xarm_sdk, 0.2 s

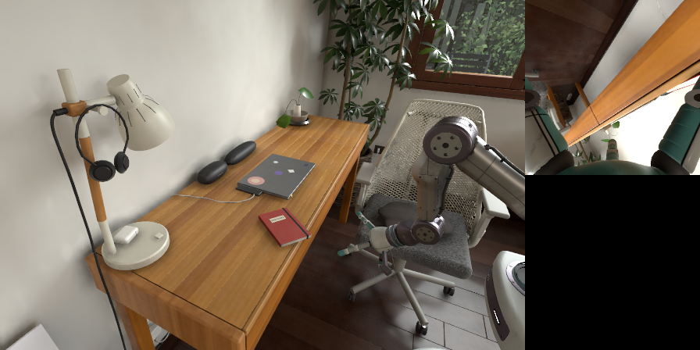R 447 -93 709, 69 -17 -70, 72 7 69, 119, tips 0 -101 100, 87 50 100, -87 50 100. Camera 405 626 1319, 40 -78 -49, -89 -46 2
arm.set_servo_cartesian([446.9, -93.0, 709.5, 135.5, 9.6, 86.0])
arm.set_gripper_position(850)
arm.move_thumb(0.0, -100.5, 100.4)
arm.move_index(87.1, 50.3, 100.4)
arm.move_middle(-87.1, 50.3, 100.4)

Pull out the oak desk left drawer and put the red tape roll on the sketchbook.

arm.set_servo_cartesian([463.8, -68.3, 672.8, 133.7, 19.6, 97.8])
arm.move_thumb(0.0, -101.3, 99.2)
arm.move_index(88.3, 51.0, 99.0)
arm.move_middle(-88.3, 51.0, 99.0)
